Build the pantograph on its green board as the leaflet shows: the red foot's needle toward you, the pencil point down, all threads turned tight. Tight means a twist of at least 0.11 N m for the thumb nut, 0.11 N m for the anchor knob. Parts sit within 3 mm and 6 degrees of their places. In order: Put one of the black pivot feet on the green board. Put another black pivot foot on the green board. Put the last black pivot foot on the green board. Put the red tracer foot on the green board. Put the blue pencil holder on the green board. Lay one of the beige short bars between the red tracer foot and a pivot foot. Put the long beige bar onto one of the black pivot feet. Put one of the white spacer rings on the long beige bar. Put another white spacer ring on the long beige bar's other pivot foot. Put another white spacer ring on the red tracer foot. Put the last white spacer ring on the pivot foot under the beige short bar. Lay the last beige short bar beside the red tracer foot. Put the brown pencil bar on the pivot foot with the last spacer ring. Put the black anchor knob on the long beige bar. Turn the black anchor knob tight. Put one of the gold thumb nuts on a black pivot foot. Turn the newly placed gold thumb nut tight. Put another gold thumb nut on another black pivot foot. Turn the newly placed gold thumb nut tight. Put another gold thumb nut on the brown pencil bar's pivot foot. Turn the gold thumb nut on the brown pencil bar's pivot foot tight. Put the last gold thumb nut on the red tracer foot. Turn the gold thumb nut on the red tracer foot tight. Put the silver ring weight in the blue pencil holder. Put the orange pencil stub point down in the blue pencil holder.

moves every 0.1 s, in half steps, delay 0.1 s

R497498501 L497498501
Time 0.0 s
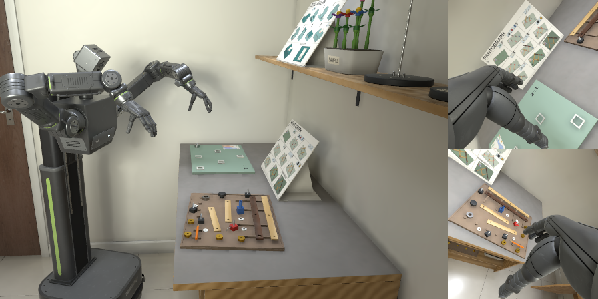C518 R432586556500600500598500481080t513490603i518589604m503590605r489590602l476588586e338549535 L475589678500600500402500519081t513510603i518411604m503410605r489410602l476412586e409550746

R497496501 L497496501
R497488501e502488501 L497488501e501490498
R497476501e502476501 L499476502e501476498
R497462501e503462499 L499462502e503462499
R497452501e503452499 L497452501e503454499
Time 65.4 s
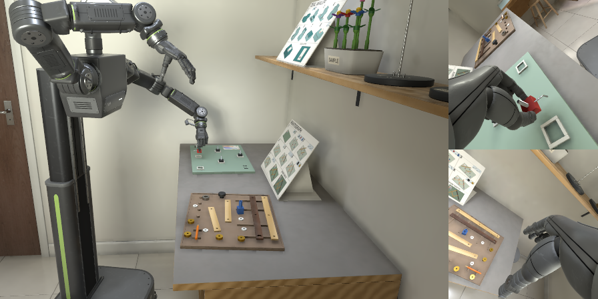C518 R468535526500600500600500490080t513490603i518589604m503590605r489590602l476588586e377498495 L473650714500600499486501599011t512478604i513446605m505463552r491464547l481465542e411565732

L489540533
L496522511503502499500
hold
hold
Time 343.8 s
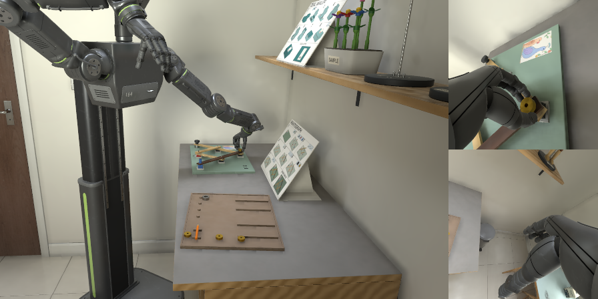C518 R459522482500600500587500451080t513490603i518589604m503590605r489590602l476588586e363485491 L531652727500600500565500424023t512479605i520443606m505442606r492466555l482467550e493579663

Lt500499500i500507500m500506500
L497498501i500502499m500506499
Lt500493498i500504498m500502499
L497498501500506500500t501485496i499505498m500502498r500500498l501500499
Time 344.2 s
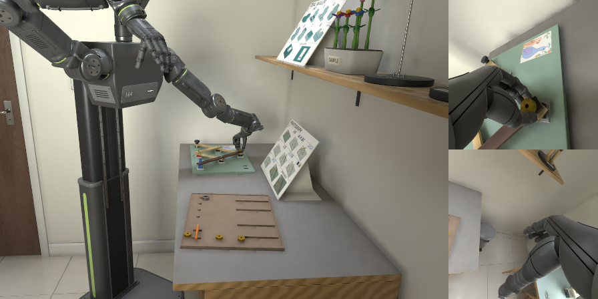C518 R459522482500600500587500451080t513490603i518589604m503590605r489590602l476588586e363485491 L530652727500600500565500424019t512479605i520447606m505447606r492466555l482467550e493580662

L499498502500532500500t502482495i499507498m500504498l501500498
L497498501502562501500i499508498r500500498
L498498499503592499500t502486496i499509497m500506497r500500498l501500498
L497498498501610498500t502484495i498510497m500507497r500500498l500500498
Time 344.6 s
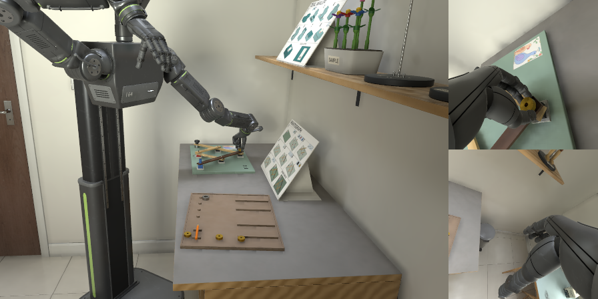C518 R459522482500600500587500451080t513490603i518589604m503590605r489590602l476588586e363485491 L531652727499600500545500411017t513476605i520446606m505446605r492466553l482467548e491584657

L497498498501620498500r500500498
L497500501501624498500r500500498l500500498
L497500501501624498500i499511497r500500498
L497500501501624498500
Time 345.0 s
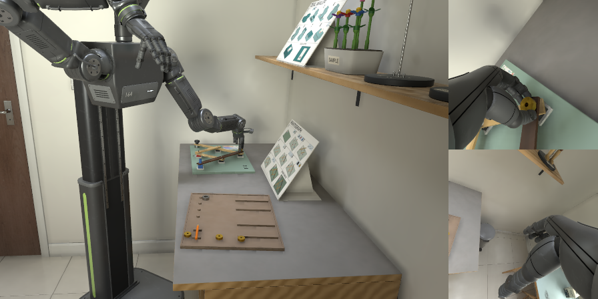C518 R459522481500600500587500451080t513490603i518589604m503590605r489590602l476588586e363485491 L530652727499600500465500406017t513476605i520446606m505447605r492466550l482467545e475596648

L497498501501626498500t501484495r500500498l500499498
L499498502499626497500
L499498502497626498500
L497498501497624498500r500499499l500499499
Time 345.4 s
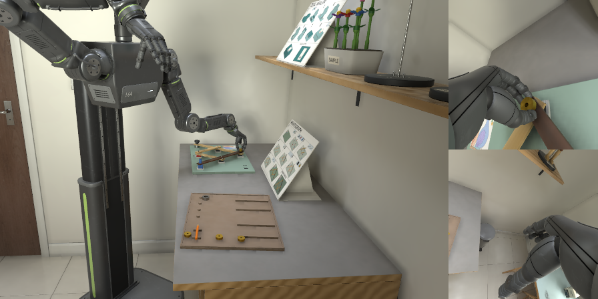C518 R459522481500600500587500451080t513490603i518589604m503590605r489590602l476588586e363485491 L531652727499600501410500457017t513476605i521446606m505447605r492466549l482466543e459599665

L496498502497624498500e499446616
L496498502497622498500
L499498502497612498500
L500500500498598499500m500506498r500499499
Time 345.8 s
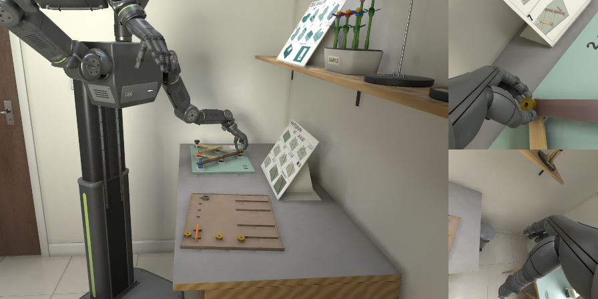C518 R459522482500600500587500451080t513490603i518589604m503590605r489590602l476588586e363485491 L530652727500600501402500522017t513476605i521446606m505447605r492465548l482465543e459592680

L498498499498568499500
L496498500499536502500
hold
hold
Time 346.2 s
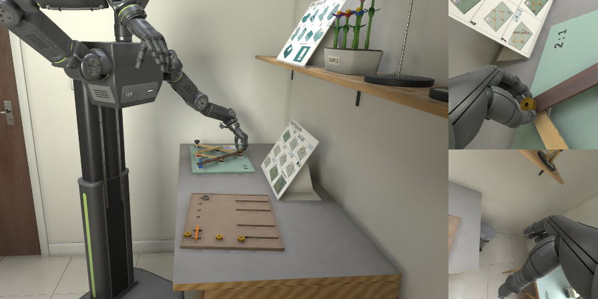C518 R459522482500600500587500451080t513490603i518589604m503590605r489590602l476588586e363485491 L531652727500600500418500557017t513476605i521447606m505447605r492464547l482465543e470578691

hold
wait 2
Lt501489497i498507498m500504499
L497498501498496499500t500497500i500502500m500501500
L497496501498470499500t500501500i500499500m500499500
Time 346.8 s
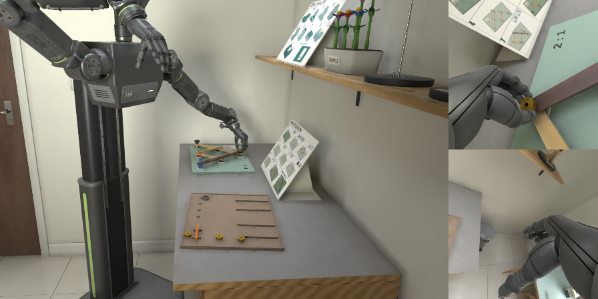C518 R459522482500600500587500451080t513490603i518589604m503590605r489590602l476588586e363485491 L530652727500600500418500557018t513477605i521446606m505446606r492464547l482465543e471577691

L497494501501440498500t500501500i500499500m500499500
L496494500501408498500t500502500i500498500m500498500
L496494500501388498500t500502500i500497500m500497500e429588411
L497496498499378497500t500506499i500492499m500493499r500500501l500500501
